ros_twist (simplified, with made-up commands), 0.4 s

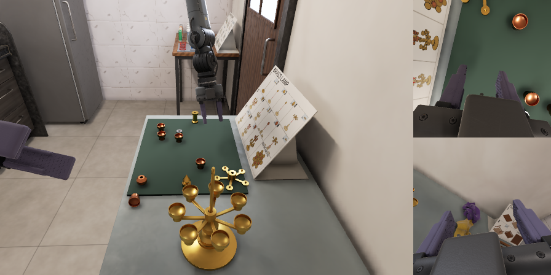R 398 -170 430, 89 42 -17, 38 -48 79, 94. L 246 471 130, 33 -22 -92, -76 -64 -13, 48. Base. Camera 651 -263 597, -42 72 -55, 85 52 3

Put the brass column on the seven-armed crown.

right_twist: {linear: {x: 0.000, y: 0.000, z: 0.000}, angular: {x: 0.00, y: 0.00, z: 0.00}}
right_gripper: {position: 0.094}
left_twist: {linear: {x: -0.196, y: 0.126, z: -0.025}, angular: {x: -0.24, y: -0.17, z: 0.51}}
left_gripper: {position: 0.048}
cmd_vel: {linear: {x: 0.000, y: 0.000}, angular: {z: 0.000}}
